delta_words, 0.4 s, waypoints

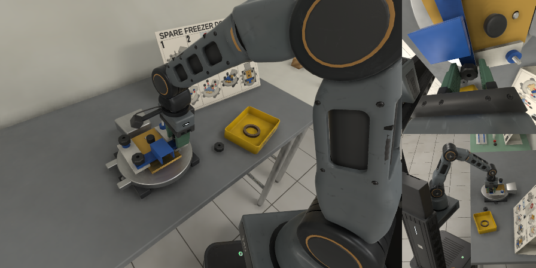R -59 432 413, 0 100 1, -58 -1 82, 39. Base. Camera 529, 1 71 70, 100 -2 0

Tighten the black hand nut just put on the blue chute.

R up 1 ccw 55 B500500500
